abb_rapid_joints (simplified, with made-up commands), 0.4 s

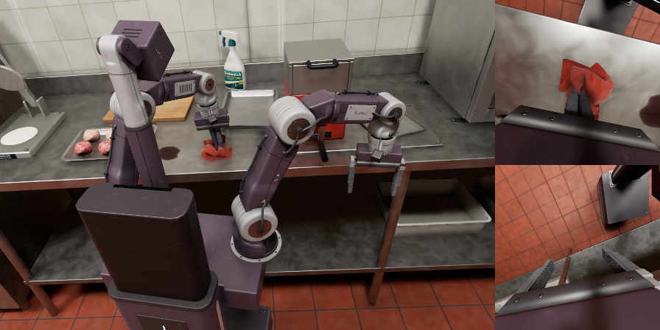R joints 63 15 88 0 77 -63, 223 -508 921, 0 0 -100, 0 100 0, 110. L joints -28 16 89 0 68 39, 412 0 918, 12 -6 -99, -18 98 -8, 3. Torso joints 473. Camera -592 -340 1610, 78 19 -60, 18 -98 -7
T_ROB_R: MoveAbsJ [63.0,14.9,88.1,-0.1,77.0,-62.9], v10, fine, tool0;
T_ROB_R: g_MoveTo 110.0;
T_ROB_L: MoveAbsJ [-28.1,15.7,88.5,-0.3,67.8,38.9], v10, fine, tool0;
T_ROB_L: g_MoveTo 3.1;
Set_torso [473.1];

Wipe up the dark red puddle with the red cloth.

T_ROB_R: MoveAbsJ [62.9,15.0,88.0,-0.1,77.1,-62.9], v10, fine, tool0;
T_ROB_L: MoveAbsJ [-24.7,16.1,88.3,0.5,67.9,35.2], v50, fine, tool0;
T_ROB_L: g_MoveTo 5.0;
